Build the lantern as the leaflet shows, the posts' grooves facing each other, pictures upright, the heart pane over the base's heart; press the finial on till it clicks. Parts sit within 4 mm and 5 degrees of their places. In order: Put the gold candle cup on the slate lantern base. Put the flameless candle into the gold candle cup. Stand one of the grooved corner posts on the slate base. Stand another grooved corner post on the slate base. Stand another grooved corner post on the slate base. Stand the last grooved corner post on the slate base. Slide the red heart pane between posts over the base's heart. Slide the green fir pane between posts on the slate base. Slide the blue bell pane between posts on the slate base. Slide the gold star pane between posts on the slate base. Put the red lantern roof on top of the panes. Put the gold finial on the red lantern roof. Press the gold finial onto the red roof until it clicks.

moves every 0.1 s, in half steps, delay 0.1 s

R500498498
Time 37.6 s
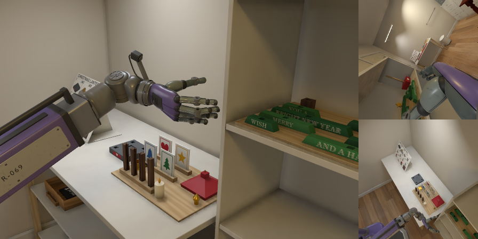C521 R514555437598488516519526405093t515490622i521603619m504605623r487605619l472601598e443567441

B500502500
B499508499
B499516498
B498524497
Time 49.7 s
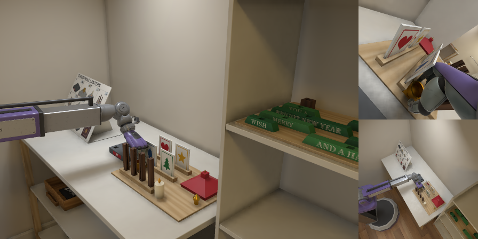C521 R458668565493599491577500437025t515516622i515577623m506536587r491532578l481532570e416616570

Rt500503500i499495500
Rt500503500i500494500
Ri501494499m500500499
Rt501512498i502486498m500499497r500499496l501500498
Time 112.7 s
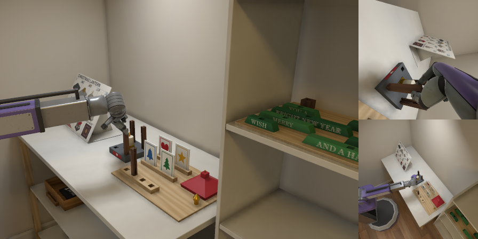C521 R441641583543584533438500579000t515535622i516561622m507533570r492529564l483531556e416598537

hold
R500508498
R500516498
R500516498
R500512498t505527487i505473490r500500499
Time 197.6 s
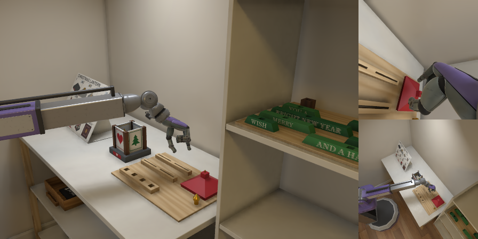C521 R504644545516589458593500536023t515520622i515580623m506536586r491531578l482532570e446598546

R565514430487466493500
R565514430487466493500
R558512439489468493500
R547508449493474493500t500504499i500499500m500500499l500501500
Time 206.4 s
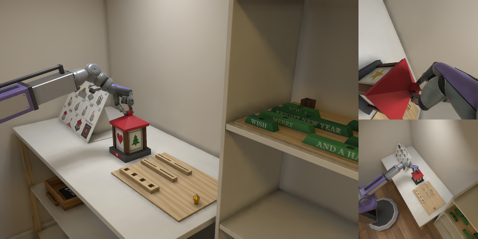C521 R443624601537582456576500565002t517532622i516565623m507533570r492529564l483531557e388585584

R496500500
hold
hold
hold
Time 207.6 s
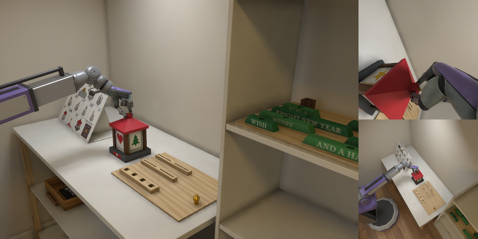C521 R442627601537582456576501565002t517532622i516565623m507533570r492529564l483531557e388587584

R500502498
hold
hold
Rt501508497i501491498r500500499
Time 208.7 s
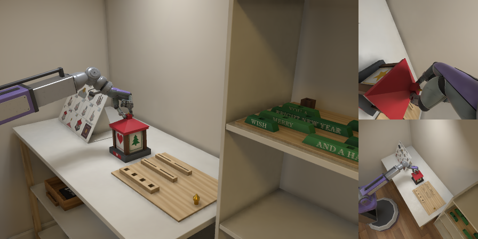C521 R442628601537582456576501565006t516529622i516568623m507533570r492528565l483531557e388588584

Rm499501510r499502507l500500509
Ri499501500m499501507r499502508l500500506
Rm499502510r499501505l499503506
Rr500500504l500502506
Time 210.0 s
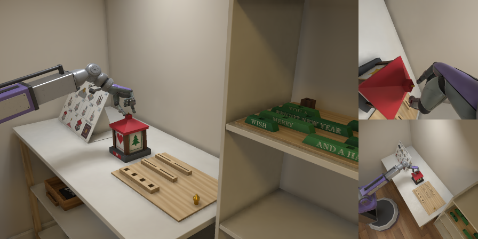C521 R445623597539582457573501568018t516522622i515574623m506536586r491531578l482532570e390584580

R562508403500480500500
R562510403502480500500
R564512402502478500500
R564514402500478498500
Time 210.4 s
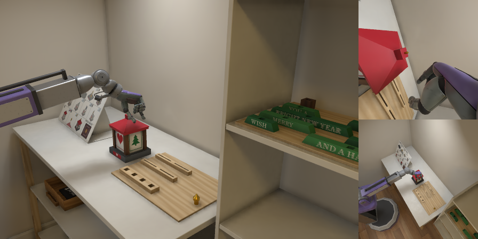C521 R458625578544582463563501578018t516521622i515574623m506536587r491531578l482532570e401585559

R564514402500480498500
R564512402500480500500
R564512402500480500500
R562512403500480500500
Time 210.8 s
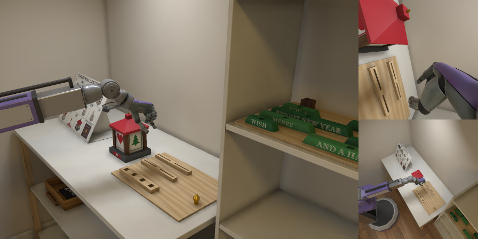C521 R472628558549582471550501586018t516521622i515574623m506536587r491531578l482532570e413588538

R562512403500480500500
R564512404500480500500
R564514402500478500500
R564514402500478500500
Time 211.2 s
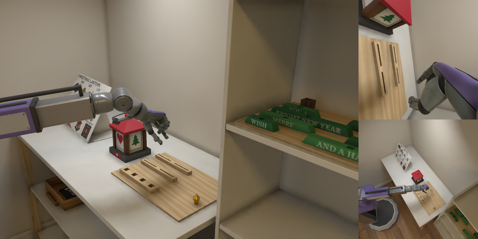C521 R486631539553582478537501593018t516521622i515574623m506536587r491531578l482532570e427590517

R564512402500480500500
R564512404500480500500
R562514405500480500500
R560514407500480500500
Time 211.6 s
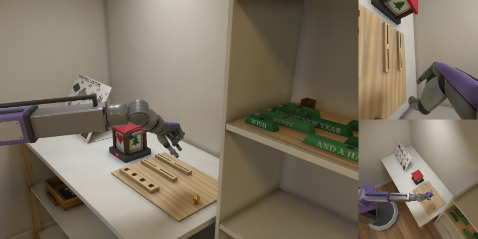C521 R500634519556582487522500598018t516521622i515574623m506536587r491531578l482532570e444593496

R557512413500482500500
R548508426500484498500
R534504446500488498500
R517502470500494500500
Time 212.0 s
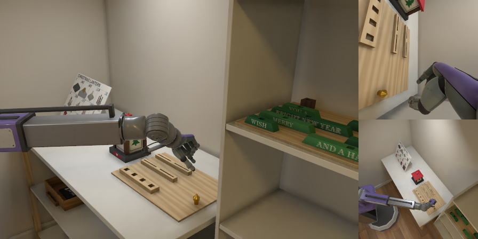C521 R512637502557582495509500600018t516521622i515574623m506536587r491531578l482532570e459595478

R505500489
hold
hold
hold
hold
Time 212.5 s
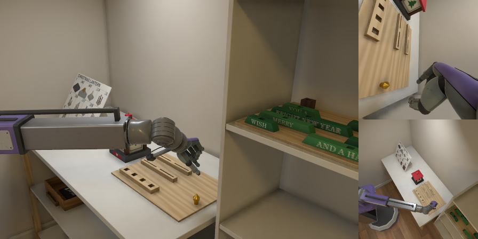C521 R514638498557582496506500600018t516521622i515574623m506536587r491531578l482532570e462596474

hold
R496498502
hold
hold
hold
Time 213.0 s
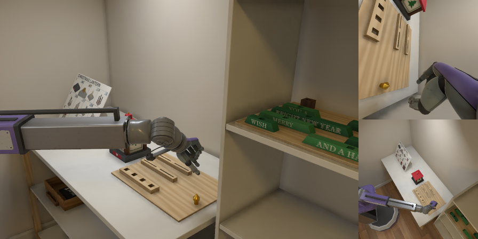C521 R514638498557582496506500600018t516521622i515574623m506536587r491531578l482532570e462596474

R498520500
R498544500
R496566500
R496576500
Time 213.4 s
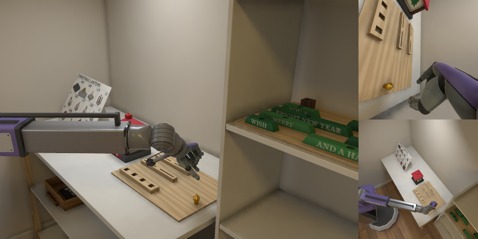C521 R514644498557582496506500600018t516521622i515574623m506536587r491531578l482532570e462600474

R496578500
R496572498
R496558498
R496546498
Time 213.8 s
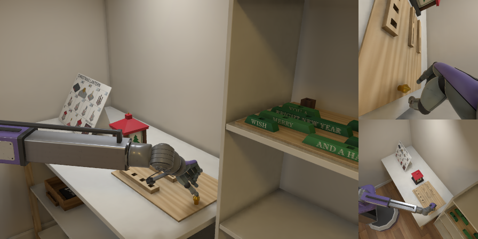C521 R514660498557582497506500600018t516521622i515574623m506536587r491531578l482532570e461614474

R498532500
R498522500
R498510500
hold
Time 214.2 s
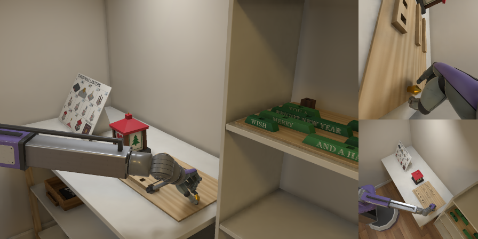C521 R514667498557582496506500600018t516521622i515574623m506536587r491531578l482532570e461621474

hold
Rt500504500i500497500
Rt500506500i500496500
hold
Rt500505500i500496500
Rt500504500i500496500
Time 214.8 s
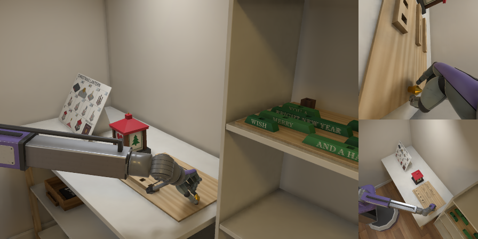C521 R514667498557582496506500600012t516526622i515571623m506536587r491531578l482532570e461621474

Rt499504500i500495500
Rt499504500i500495499
Rt499500500i500495499
Rt501506498i501494499r500500499
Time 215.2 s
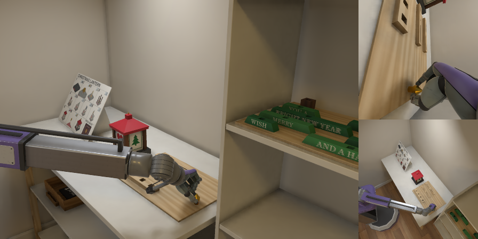C521 R513667498557582496506500600006t515530622i515566623m506536587r491531578l482532570e461621474

Rt502513495i502489498m500498496r500499496l501499497
Rt502519493i502485496l502499496
Rt502517494i502484496m500498496r500499496
R498494500m500498496r500499496l502500496
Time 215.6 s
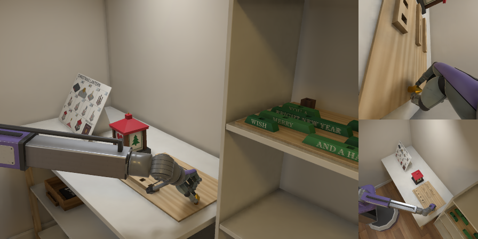C521 R514667498557582496506500600003t515531622i516565623m506535584r492530575l482532567e461621474

R498486500m500498496r500499496l501499496
R498480500m500499496r500499496l501499496
R498478498m501499496r500499496l501499496
R498482498m501499496r500499496l501500497
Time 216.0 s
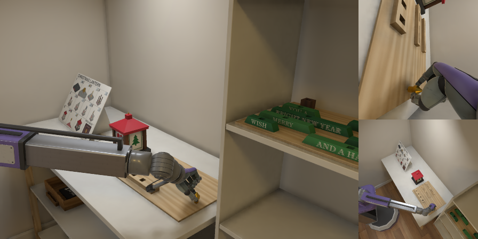C521 R513665498557582496506500600002t515531622i515564622m506533579r492529571l483531562e461620474

Rm500499496r500499496l500500497
Rm500499496r500499496
hold
Rm500500497r500500497l500501499
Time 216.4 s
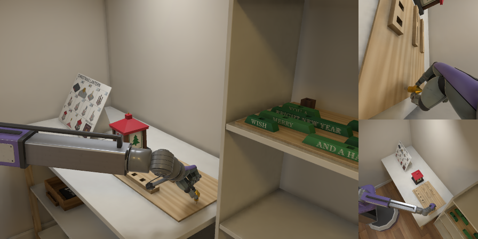C521 R513663498557582496506500600001t515531622i515564622m507531573r492528566l483530558e461618474

R498494502
R489484513500498500500
R477470531500496500500m500501498r500501498l501500500
R461460551500492500500
R451458568500490500500
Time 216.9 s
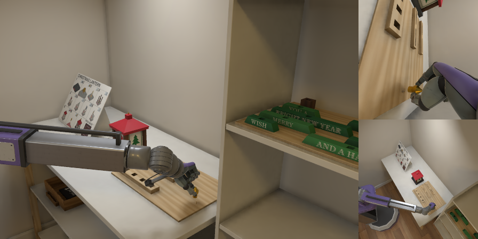C521 R512660501557582497505500600002t515531622i515564622m507532571r492528565l483531557e460615476

R444458577502488498500
R441458581502488498500
R439458583500488500500
R439460585500488500500
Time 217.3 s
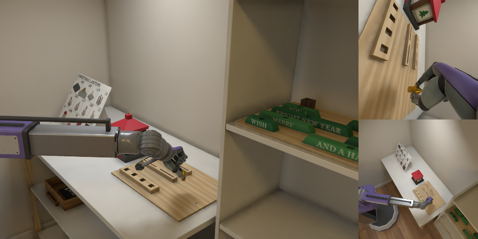C521 R501652517558581502497500600002t515531622i515564622m507533570r492529564l483531556e450608488

R439462583502488500500
R439460583502488500500
R439460583500488500500
R441462583500486500500
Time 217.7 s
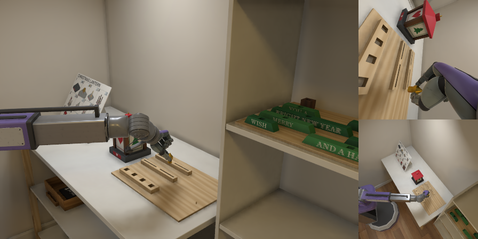C521 R488644535558581507489500599002t515531622i515564622m507533570r492529564l483531556e440602502

R441460583502486500500
R441460583502488500500
R439460583502488500500
R439460583502488500500
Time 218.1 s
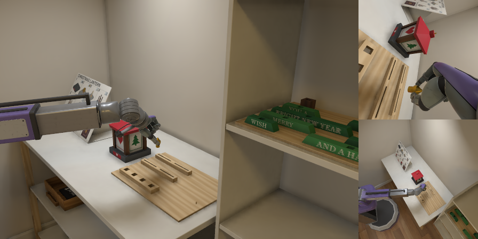C521 R475636553557581512480500598002t515531622i515564622m507533570r492529564l483531556e431595515

R439462583502486500500
R439462583500486500500
R441460583500488500500
R441460583502488500500
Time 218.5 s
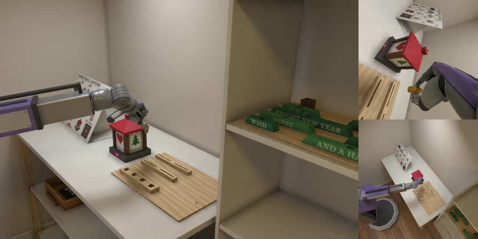C521 R463628571556581517471500596002t515531622i515564622m507533570r492529564l483531556e422589529

R441460581502488500500
R440462579502488500500
R448466572502488498500
R455470561502490500500
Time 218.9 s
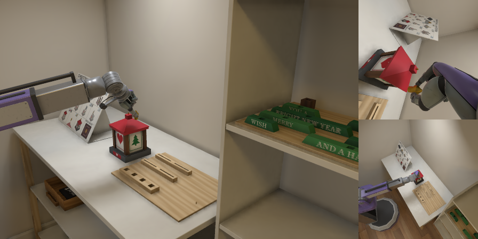C521 R450620588555581522463500593002t515531622i515564622m507533570r492529564l483531556e413582542

R467476546502492500500
R475484531502494500500
R484496518
R493504507
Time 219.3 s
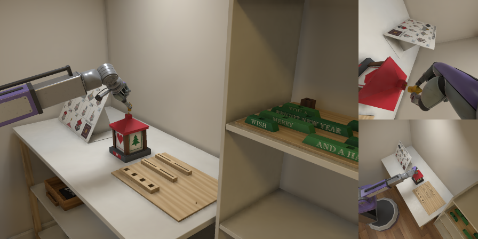C521 R443616599554580525458500591002t515531622i515564622m507533570r492529564l483531556e409578550

R498504502
hold
hold
hold
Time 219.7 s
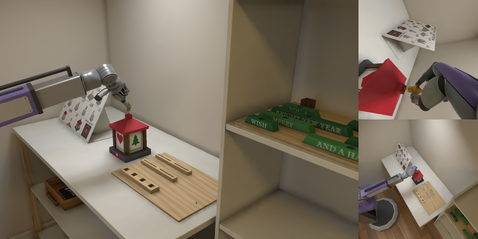C521 R442617601554580526458500591002t515531622i515564622m507533570r492529564l483531556e408579552

hold
R498498496
R499498494t503516494
hold
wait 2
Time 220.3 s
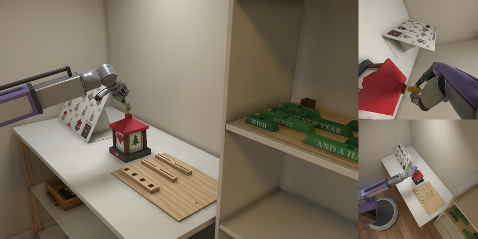C521 R442617600554580526458500591002t516531622i515564622m507533570r492529564l483531556e408579551

R498502496
R497506494
R499506494
R500504496
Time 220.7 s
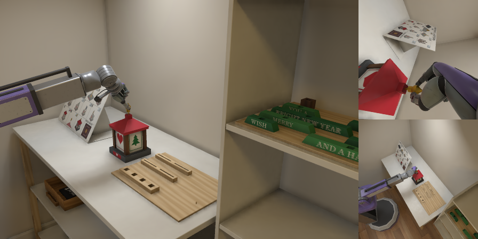C521 R442618600554580526458500591002t516531622i515564622m507533570r492529564l483531556e408580551

R500504498
R500504498
hold
hold
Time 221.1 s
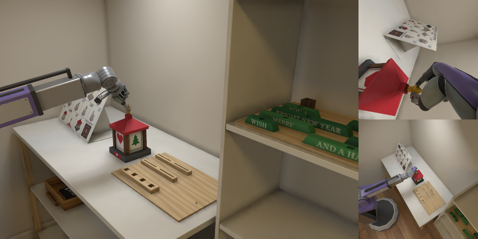C521 R442619600554580526457500591002t516531622i515564622m507533570r492529564l483531556e408581551

R498498498
hold
hold
R500502498
R500506498
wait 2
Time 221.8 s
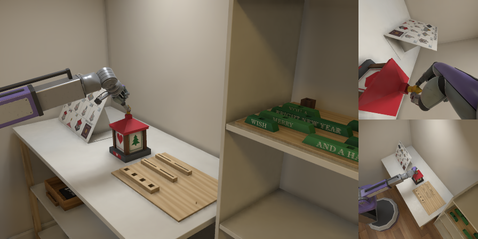C521 R442620600554580526458500591002t516531622i515564622m507533570r492529564l483531556e408582551

hold
Rt501508498i501492499
Rt500499500i500499500r500500501
Ri500501500r500500501
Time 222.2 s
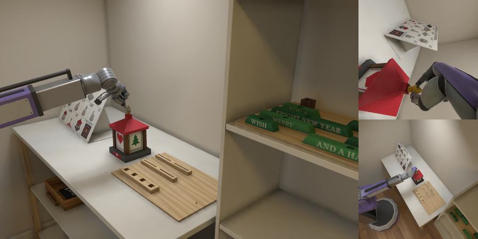C521 R442620600554580526458500591003t516531622i515565623m507533570r492529564l483531556e408582551

Rr500500499
Rt500500499i500501500r500500499
Rt500499500i500501500
Rt500496500i500504500
